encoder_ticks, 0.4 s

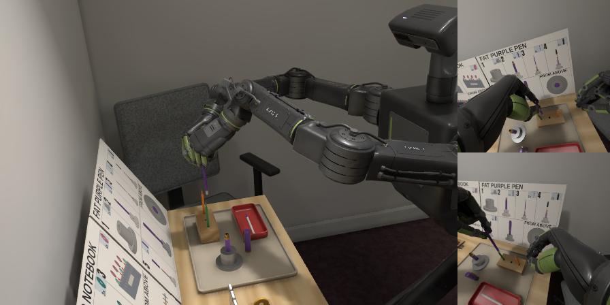R joints 95 64 -88 89 -74 47 -146, 574 -264 178, 1 62 -78, 100 -1 0, 2, tips 15 40 123, 24 56 125, 6 56 125, -10 43 56, -22 42 51. L joints 102 -3 -82 67 63 -77 89, 583 -144 226, 7 -34 -94, -98 -19 -1, 0, tips 15 -37 124, 16 -54 126, 7 -44 66, -10 -42 59, -21 -41 54. Torso joints 300. Base. Camera 721 919 723, -17 -90 -41, -97 22 -7
3124,2782,1050,3065,1210,2582,387,2,15,40,123,24,56,125,6,56,125,-10,43,56,-22,42,51,3207,2019,1110,2807,2766,1167,3062,0,15,-37,124,16,-54,126,7,-44,66,-10,-42,59,-21,-41,54,300,0,0,2048

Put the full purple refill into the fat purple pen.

3114,2719,1059,3060,1213,2585,370,0,15,52,119,22,49,123,6,49,122,-11,42,56,-21,41,52,3198,2199,1136,3010,2778,1126,3082,0,16,-44,122,17,-47,124,7,-44,67,-10,-41,60,-21,-40,54,299,0,0,2048
